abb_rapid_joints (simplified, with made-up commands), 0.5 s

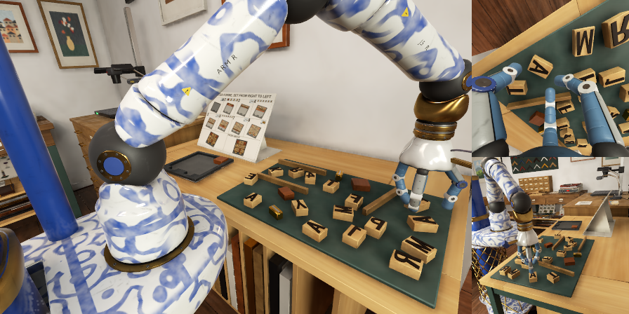R joints 43 45 12 79 -10 57 -153, 514 -317 76, 1 0 -100, -57 82 0, 44, tips 0 -58 147, 14 8 147, -13 7 147. Torso joints 498. Base. Camera -41 -371 372, 62 70 -36, 73 -68 -7
MoveAbsJ [42.8,44.8,12.4,78.9,-10.0,56.9,-153.3], v10, fine, tool0;
g_MoveTo 43.7;
Set_thumb [0.0,-58.5,146.9];
Set_index [13.6,7.9,146.8];
Set_middle [-13.3,7.4,146.6];
Set_torso [498.3];
Set_base [0.0,0.0,0.0];

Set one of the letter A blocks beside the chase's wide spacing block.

MoveAbsJ [42.5,48.0,12.0,80.2,-10.8,52.6,-152.7], v80, fine, tool0;
g_MoveTo 43.5;
Set_thumb [0.0,-59.0,146.8];
Set_index [13.3,7.8,146.6];
Set_middle [-13.1,7.2,146.5];
Set_base [-0.2,0.2,0.0];
